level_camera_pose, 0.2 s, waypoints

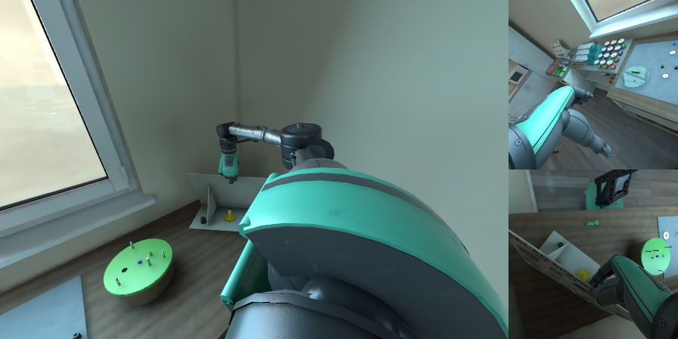R -78 412 693, 2 81 59, -2 59 -80, 0, tips 11 41 123, 17 54 125, 4 54 124, -10 43 56, -22 42 51. L -513 280 -353, 0 100 0, 99 0 16, 96, tips 15 12 123, 21 -106 124, 4 -106 125, -13 -107 122, -28 -104 102. Base. Head -69 28. Camera 712, 0 48 88, 100 -1 0
R480603423502581559498559420000t500500500i500500500m500500500r500500500l500500500 L372570162500600500599500516096t500500500i500500500m500500500r500500500l500500500 B500500500 E500500

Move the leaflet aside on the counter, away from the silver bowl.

R481606423503580560497560420000t503532482i503483493m501487493r499500500l501498501 B501500500 E501500
